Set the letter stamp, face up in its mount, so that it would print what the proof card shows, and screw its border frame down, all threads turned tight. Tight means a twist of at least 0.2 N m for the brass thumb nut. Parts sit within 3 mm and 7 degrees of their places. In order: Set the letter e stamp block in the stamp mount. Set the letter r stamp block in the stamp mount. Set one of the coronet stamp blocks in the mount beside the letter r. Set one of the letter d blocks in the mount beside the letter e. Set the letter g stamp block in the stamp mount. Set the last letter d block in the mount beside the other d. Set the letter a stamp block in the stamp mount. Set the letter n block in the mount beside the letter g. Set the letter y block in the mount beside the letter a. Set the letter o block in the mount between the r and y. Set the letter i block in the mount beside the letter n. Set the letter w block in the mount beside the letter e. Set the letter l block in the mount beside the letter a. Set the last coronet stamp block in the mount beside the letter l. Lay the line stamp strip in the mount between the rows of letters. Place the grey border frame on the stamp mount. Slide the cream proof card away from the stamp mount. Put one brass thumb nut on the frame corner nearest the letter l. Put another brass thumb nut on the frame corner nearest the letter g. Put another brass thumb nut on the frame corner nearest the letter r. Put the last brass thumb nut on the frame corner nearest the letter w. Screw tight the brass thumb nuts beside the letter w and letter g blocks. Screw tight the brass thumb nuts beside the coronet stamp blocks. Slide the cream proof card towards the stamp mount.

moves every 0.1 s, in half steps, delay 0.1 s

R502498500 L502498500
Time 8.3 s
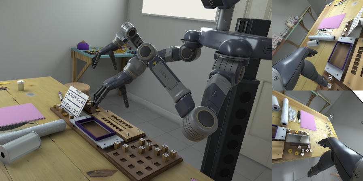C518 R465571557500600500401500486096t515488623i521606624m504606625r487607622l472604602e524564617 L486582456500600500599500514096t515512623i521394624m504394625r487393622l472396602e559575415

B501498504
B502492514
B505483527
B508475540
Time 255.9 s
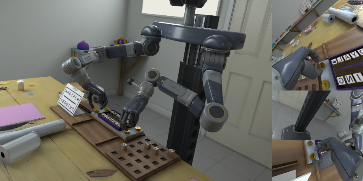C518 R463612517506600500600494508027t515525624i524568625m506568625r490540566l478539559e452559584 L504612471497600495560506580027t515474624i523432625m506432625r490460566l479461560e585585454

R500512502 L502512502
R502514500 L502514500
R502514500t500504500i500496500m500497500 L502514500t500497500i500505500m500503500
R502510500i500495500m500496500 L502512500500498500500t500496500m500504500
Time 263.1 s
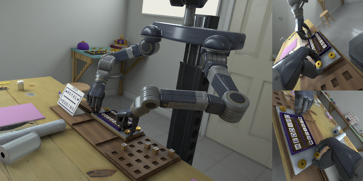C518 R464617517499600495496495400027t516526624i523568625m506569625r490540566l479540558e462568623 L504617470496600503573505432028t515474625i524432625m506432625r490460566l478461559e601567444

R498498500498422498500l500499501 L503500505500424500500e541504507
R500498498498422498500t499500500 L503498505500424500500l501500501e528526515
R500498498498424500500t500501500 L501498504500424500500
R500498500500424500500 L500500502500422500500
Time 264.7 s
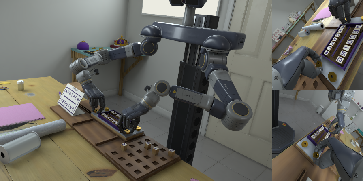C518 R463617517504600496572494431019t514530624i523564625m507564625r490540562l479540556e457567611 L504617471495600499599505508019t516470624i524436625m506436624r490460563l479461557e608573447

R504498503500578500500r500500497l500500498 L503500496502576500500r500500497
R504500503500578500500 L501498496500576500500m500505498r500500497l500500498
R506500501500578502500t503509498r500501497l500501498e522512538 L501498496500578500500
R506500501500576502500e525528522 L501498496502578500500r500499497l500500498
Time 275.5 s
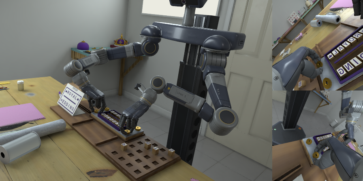C518 R463617517505600498592494461019t514529624i523563625m506563624r490540564l479539558e454566602 L504617471495600497590506544020t516470624i524435625m506437624r490460564l479461557e603584453

R504500503500588500500r500500497 L504500499502588500500t499492498i499505498m500505498r500500497
R504500501498582500500m500496499r500500497l500500498e526508575 L504500499502582500500i499506498r500500497l500500498
R504500503500580502500r500500497l500500498 L503500496502580500500t499494498r500500497l500500498
R504500503500580502500 L503500496502580500500
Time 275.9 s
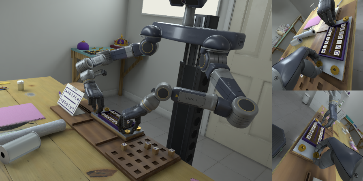C518 R463617517503600495548494413019t514530624i523563625m506563625r491540560l479539555e459567618 L504617471495600501598505480019t517469623i524434625m505436625r490460560l479460555e607570446

R506500503500580500500t503509498i500495499r500501497l500501498e526520537 L502498498502580500500t498494499r500499497l500499498
R506500503500578500500e529538521 L502498498502582500500
R506500501500578502500 L502498498500582500500l500499498
R506500501500582502500t504508498m500494498r499501499l500501499 L502498498500584500500i499507498r499499499
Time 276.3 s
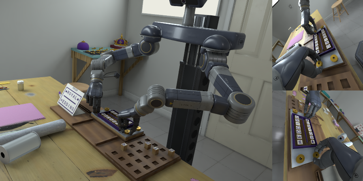C518 R463617517500600494491494401018t514530624i524564625m506564625r491541558l479540553e465573624 L504617470496600504570505428019t516469624i524434625m505436625r490459557l479459552e597568444

R506500499500592500500 L502498498502594500500l500499499
R504498499502600500500t503506498i499496499m500495498 L502500500502602500500t499496499i499506499m501503499e388474505
R504498499502592502500t501502499i500498499m500498499 L502500500500592500500t500498500i500502500m500501500r501500500
R504498499500576502500t499500500i500501500m500501500r501499500l500499501 L502498500500576498500t500501500i500499500m500499500l500501500
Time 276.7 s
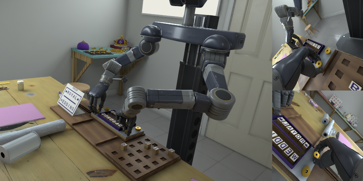C518 R463617517497600496430495429019t515530624i524564625m506564625r490541557l478541552e470589611 L503617470499600506507506400019t516469624i524434625m506436625r490459557l478458551e576564445

R506498501500546502500t499499500i500502500m500503500 L504498501500546498500t500502500i500498500m500498500
R504500503502518502500t500498500i500503500m500503500 Lt500502500i500497500
R502500502t500498500 Li500498500
L502498500500500500500t500501500i500501500
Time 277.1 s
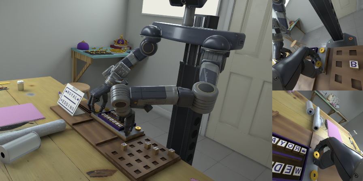C518 R464617517495600496413494452024t514528624i524567625m506567625r491540557l478540553e471592604 L504617470501600506480506402023t516471624i524432625m506433625r491459557l478459551e569563447

hold
Lm500501499
hold
R502498500500486500500t500499500r500499502l501500502 L502500502500486500500e511498496
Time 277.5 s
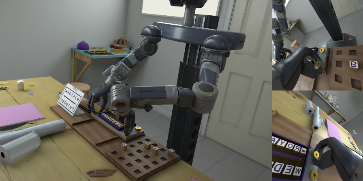C518 R464617517495600497413494452025t514527624i524567625m506568625r491540557l478540553e471592604 L504617470501600506480506402023t516471624i524433625m506433625r491459557l478459551e569563447

R500498500502460500500i500501500r499501505l501498503 L502500502500460500500
R500500502502432500500t501498500r499501505e486458571 L504500503500432500500
R502500502500410500500r500499504l500499503 L504500503500410500500
R501500504500402500500r500499503 L504498503500402502500e607526494
